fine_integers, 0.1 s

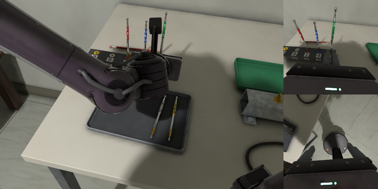R 369 71 185, 0 0 -100, 0 -100 0, 110. L 496 507 82, 54 71 -46, 80 -60 0, 6. Camera 249 114 441, 31 60 -74, 91 -42 3
36888,7140,18512,31395,11,-22,11000,49625,50718,8242,-21065,-10461,-12772,562

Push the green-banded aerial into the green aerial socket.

36897,7120,18505,31406,7,-15,11000,50714,51964,7340,-19819,-9864,-14077,24
